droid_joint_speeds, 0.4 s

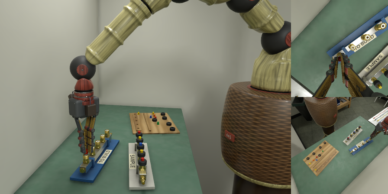R joints 4 51 24 62 0 44 -125, 750 -46 948, -1 0 -100, -86 -51 0, 8. Torso joints 410. Base. Camera 771 769 1333, -27 -93 -24, -96 27 3

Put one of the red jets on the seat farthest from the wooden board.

[0.00, 0.01, 0.00, -0.01, 0.00, 0.00, 0.00, 0.96, 0.000, 0.000, 0.000, 0.000]
